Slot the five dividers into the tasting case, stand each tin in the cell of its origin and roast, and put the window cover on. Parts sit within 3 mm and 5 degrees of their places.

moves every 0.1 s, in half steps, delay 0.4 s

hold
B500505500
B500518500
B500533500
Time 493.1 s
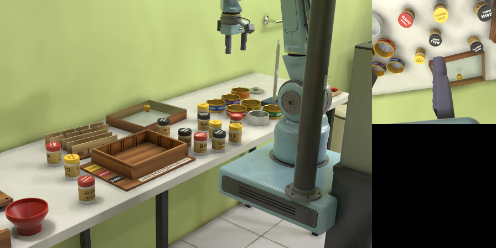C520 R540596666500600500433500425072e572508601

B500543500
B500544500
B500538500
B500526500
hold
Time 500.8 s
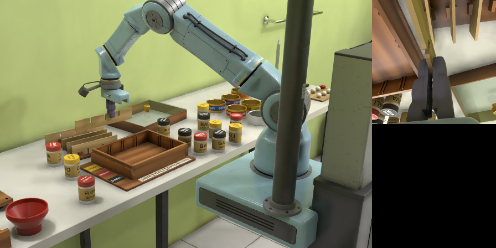C520 R445647646498600499431500572003e491550595

R527530483
R509528495
R503516500500500500500
hold
hold
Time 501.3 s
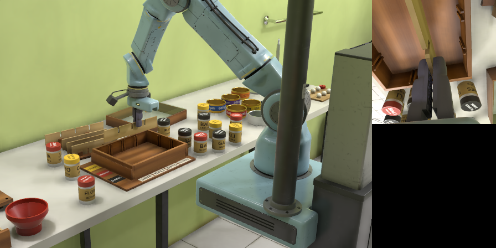C520 R467650633497600497426500567003e501537592

hold
R497508500
R497518500
R502518501
R503514503
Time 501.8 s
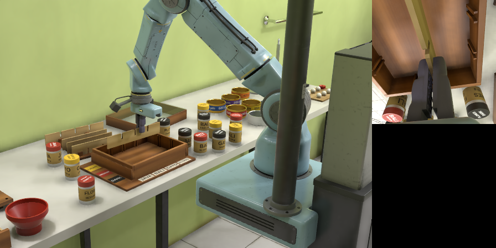C520 R468654632497600496426500567003e500539593

R502514501503498500500
R500518500504500498500
R500526500504500495500
R498534499504500495500
R498534499
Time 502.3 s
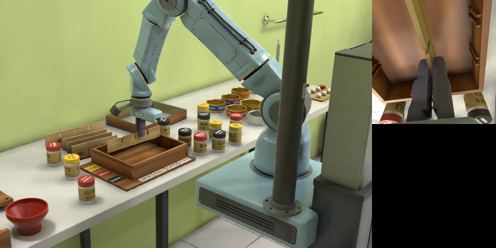C520 R468657633497600496425500567003e499541595

R500526500
R500518500
R499512502
hold
R500502500
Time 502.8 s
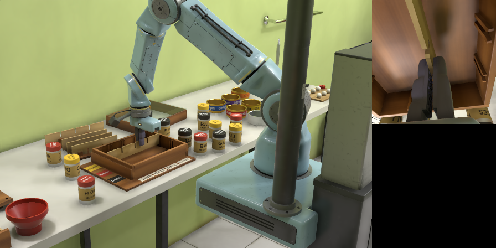C520 R468665632500600500425500567003e494546595

hold
hold
R500502500500500500512
hold
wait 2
R499490502
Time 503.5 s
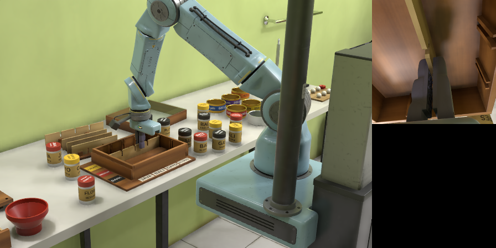C520 R468667632500600500425500567003e493548596

R495474503
R485454509
R472436516502502501500
R453442526503504503500
R430462539505506504500
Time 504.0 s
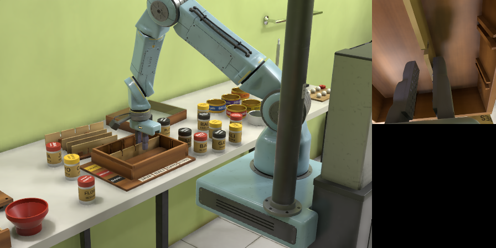C520 R468667633500600500425500567018e494547596

R416484548505508504500
R411494549505508504500
R410498551505508504500
R407502551505508504500
R411502549506508505500
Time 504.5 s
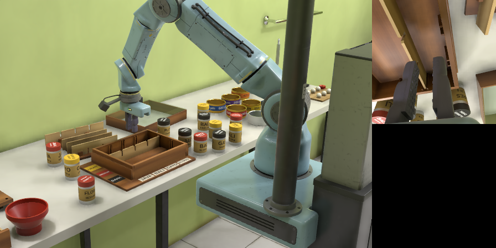C520 R457653639498600502427497569018e494545592

R417500546505508507500
R424502544503508505500
R429504543505506504500
R442512533505504504500
R467518519
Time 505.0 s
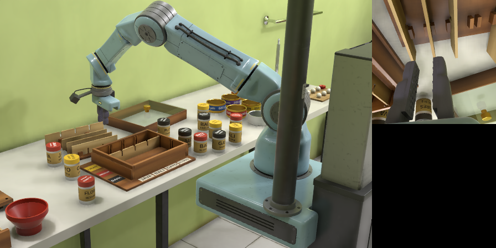C520 R432652652495600506433492574018e484563596

R485522509
hold
hold
hold
hold
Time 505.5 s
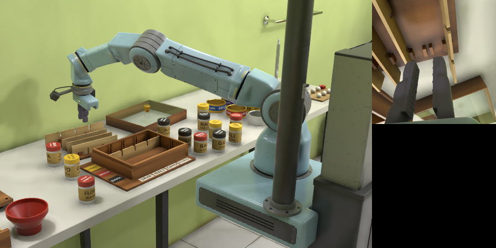C520 R416655661493599510437488577018e480583605

R496504515
R492506532500502500500
R491520537
R492532529
R495542516
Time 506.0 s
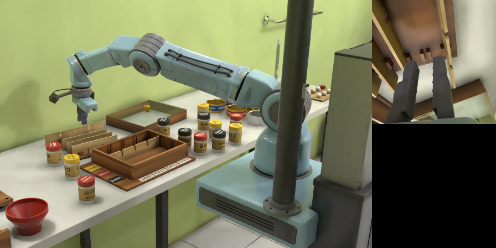C520 R415656661492599510437487577018e480584606

R501544506
R503530497497500500500
R503518493494500498500
hold
hold
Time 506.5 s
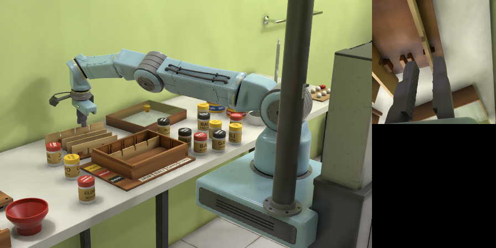C520 R413663669493599510438488578018e482601615

hold
R500502500500500500482
hold
hold
hold
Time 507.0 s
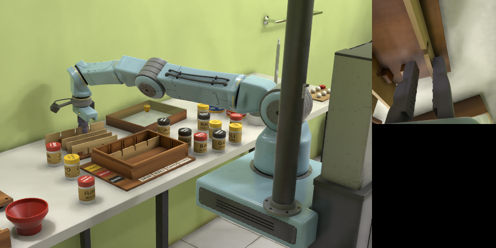C520 R414667668493600507438490578018e482604616

hold
hold
R501496498
R505490494497500497500
R508470491
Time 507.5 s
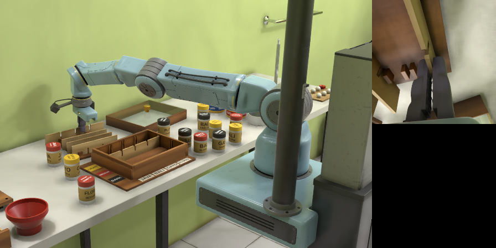C520 R414667668493600507438490578003e482604616

R508442493
R512426489498498499500
R523434485
R529442480498498499500
R538450472498496499500
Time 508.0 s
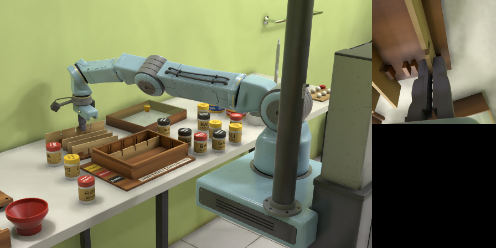C520 R415665667495600506438492578003e482600615

R549470468
R557484461498496499500e512418453
R561490456496496499500e516426454
R574494449496496499500e524422458
R584498444497494497500e533420459
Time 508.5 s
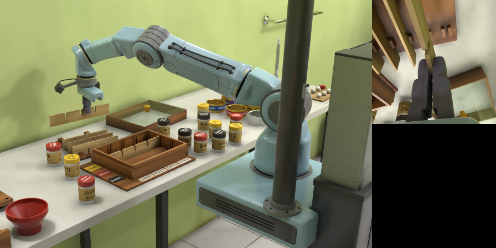C520 R421648662495600505436493577003e482576607

R589500438497492497500
R590502436494494498500
R594500434494494498500
R593500436497492497500
R593502436496492499500
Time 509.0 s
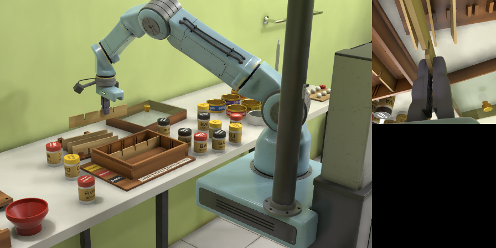C520 R440645649495600502433495574003e489554594

R589506438496494499500
R577520449497496497500
R554534461497496497500
R529538480
R512532492
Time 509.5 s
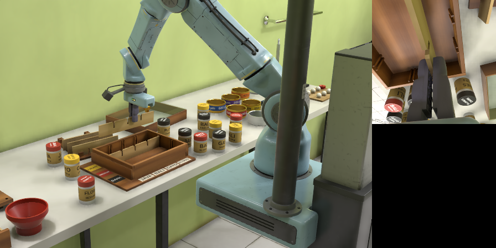C520 R465645632496600498427498569003e501536587

R503520497
R500506500
hold
hold
R500510500
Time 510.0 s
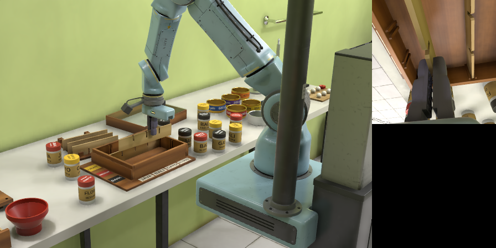C520 R478653623497600496426500567003e504533588

R500518500
R502518501
R503514503
R502514501501500498500
R499518502505500497500
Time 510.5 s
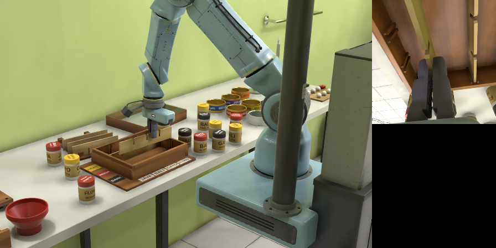C520 R478655623497600496426500567003e504534589

R500528500505500497500
R498534499504500495500
R498532499
R498526499
R502518501
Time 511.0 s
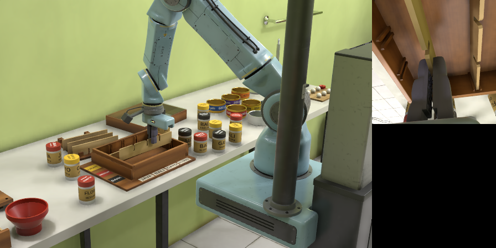C520 R478660623498600499426500567003e501537590

R500512500
hold
hold
hold
R500500500500500500512
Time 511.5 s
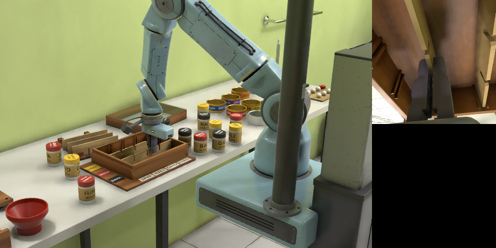C520 R478667623500600500426500567003e496542592

hold
hold
hold
R497490503
R493472505
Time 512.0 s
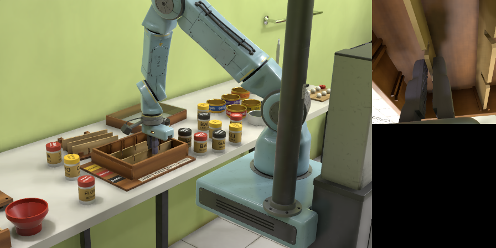C520 R478667623500600499426500567014e496543593

R482456506
R462448508501504498500
R437458511501506498500
R413478515500510500500
R398494521500512500500
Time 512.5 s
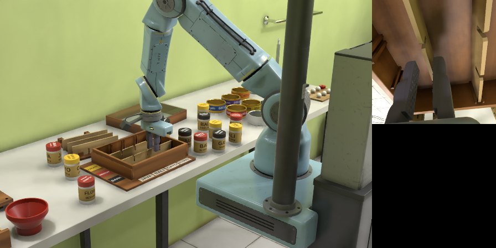C520 R477663624500600499426500567018e497541591

R393500522500512500500
R397500520502510501500
R403500519502510501500
R421502516499508502500
R447506511499506502500
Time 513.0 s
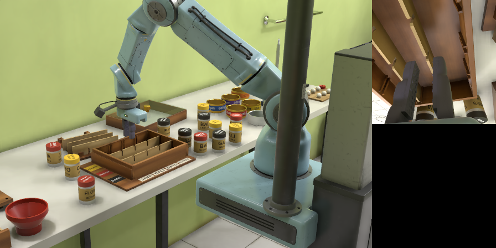C520 R455656628501600500431501573018e492545583

R474504507
R490502502
hold
hold
hold
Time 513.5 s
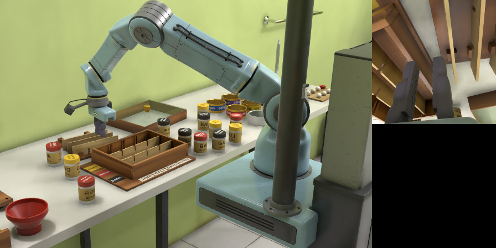C520 R435656632500600499437501578018e482559583

R497500513
R494502526
R493514531500502500500
R496528525
R496540515
R499544504
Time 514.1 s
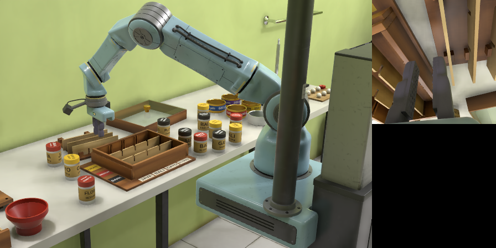C520 R434656633500600500437500578018e482560584

R501536498
R505522497
R503510497
hold
hold
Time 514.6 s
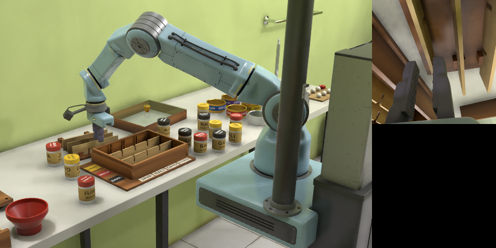C520 R433664638500600499438501578018e479568589

R500498500500500500482
hold
hold
hold
hold
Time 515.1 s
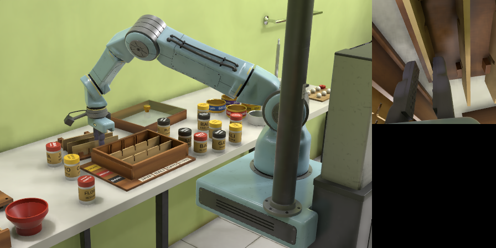C520 R433668638500600499438500578018e479569589

hold
R500496500
R500480500
R501458498
R503436497500496500500
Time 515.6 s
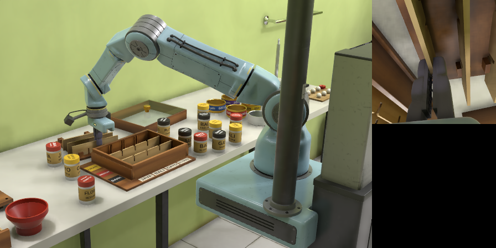C520 R433667638500600499438500578003e479569589

R505424497500490500500
R509434492501480498500
R514456486500472497500
R517480483498466499500
R519492482498462499500
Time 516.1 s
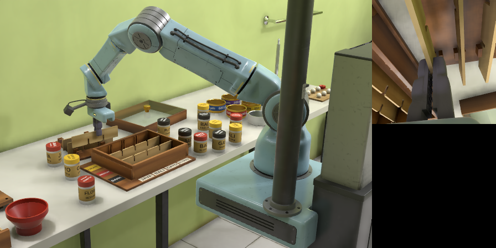C520 R433657637500600500436500577003e481563588

R518498481498462499500
R518500481498464499500
R519500482498462499500
R519502482498462499500
R519500482498462499500
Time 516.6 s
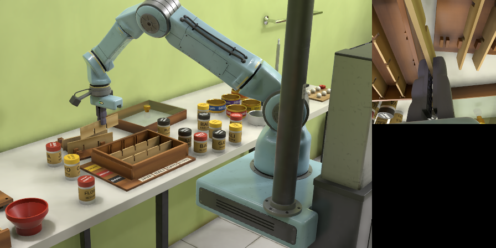C520 R438648633501600499416501554003e487553586

R518500481497462500500
R518500481497462500500
R519500482498462499500
R519500482498462499500
R518500481497462500500
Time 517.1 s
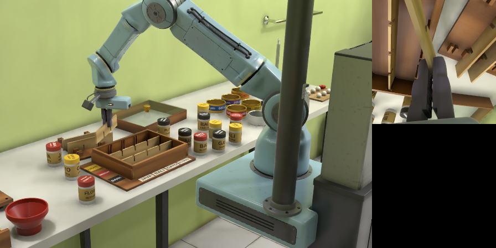C520 R443648628502600498402502520003e491547587

R519500482497462500500
R519498482497462500500
R518498481498462499500
R518500481498462499500
R518500484497462500500
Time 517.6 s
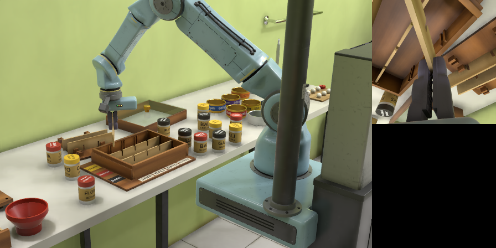C520 R448648623503600497401502484003e495543589

R519500482497464500500
R518500481497464500500
R517502483497464500500
R517506485497468500500
R513514487499476502500
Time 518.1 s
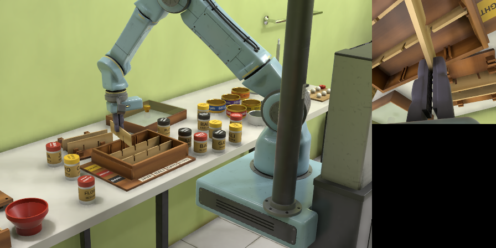C520 R454648618504600496414502449003e499538590

R508522493500486500500
R504528498500492500500
R501520498
R500506500
hold
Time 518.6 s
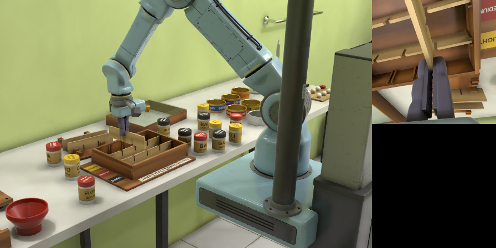C520 R458650614505600496432500427003e502536592

hold
R500508500
R502518501
R499518502
R497514503
R499514502503500503500
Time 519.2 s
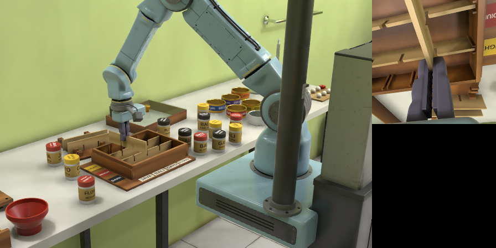C520 R458653614505600496434500425003e501538593

R500518500505500507500
R501528498505500507500
R501534498503500505500
R501534498503500503500
R500526500
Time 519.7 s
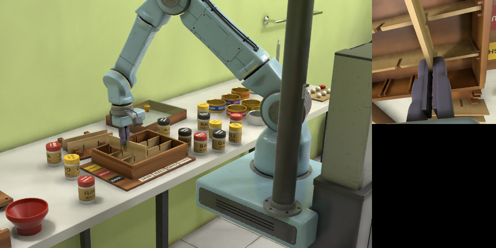C520 R458658614504600497433500425003e499541594

R500518500
R500512500
hold
hold
R500502500500500500512
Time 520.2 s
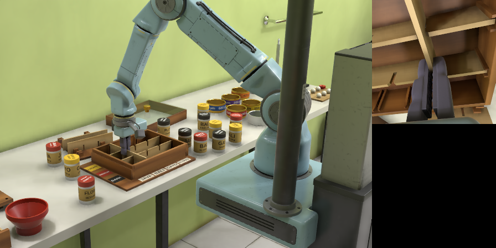C520 R458666614500600500434500425003e495545594

hold
hold
hold
R500496500
R497480497
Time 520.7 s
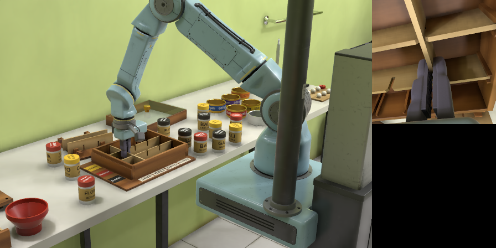C520 R458667614500600500434500425007e495546595

R494466498500498500500
R489460504500490500500
R484464513500482500500
R477478522500474500500
R472492529500466500500
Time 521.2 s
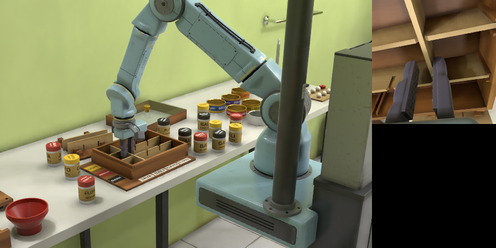C520 R458666614500600500433500425018e495545594

R468500531500462500500
R471498530500464500500
R471498530500464500500
R469498532500464500500
R468498531499462502500
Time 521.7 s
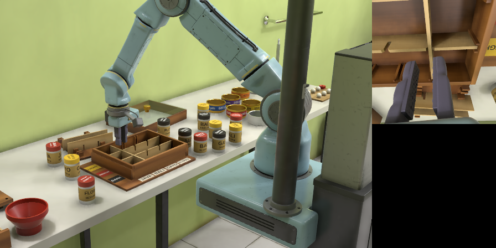C520 R453658618500600500450500413018e498543596

R469498529499462502500
R469498532500464500500
R469498532500464500500
R469498532500464500500
R471498530502462501500
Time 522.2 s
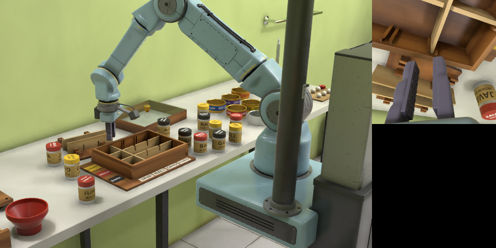C520 R444658626500600500483500401018e497548604

R469498529502462501500
R468498531500464500500
R468498531500464500500
R471498530500464500500
R472498529499464502500
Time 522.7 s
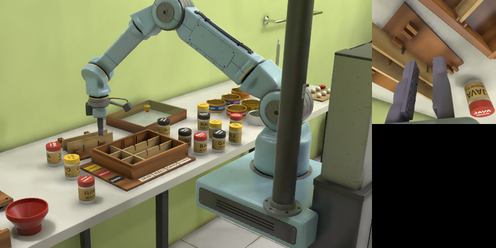C520 R435657635500600500519500402018e496556611

R473500527499468502500
R481498521500476500500
R488498511500486500500
R493500505502494501500
hold
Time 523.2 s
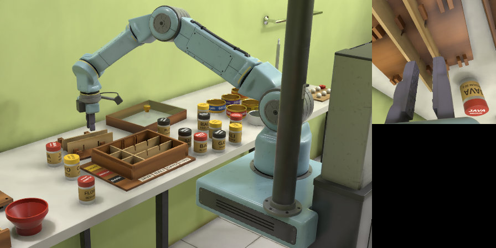C520 R427656643500600500552500414018e493565617

R500500500500500500500
hold
hold
R501500486
R504502473
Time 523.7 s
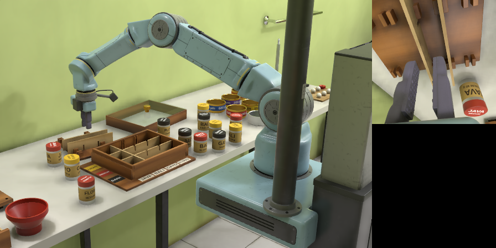C520 R424656646500600500562500421018e492569618

R504514470
R504528475
R503540487
R501544496
R499538502
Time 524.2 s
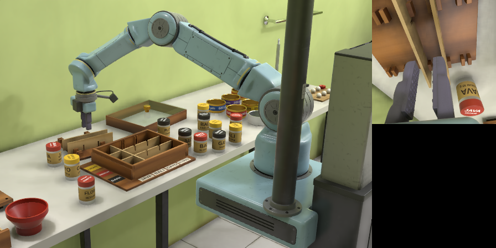C520 R424656643500600500562500422018e492568617

R496520505
R497508503
hold
R500500500
R500500500500500500482
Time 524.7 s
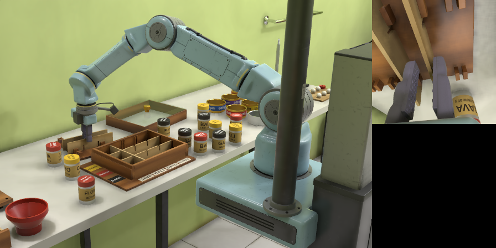C520 R425666640500600500562500421018e490572617

hold
hold
hold
hold
hold
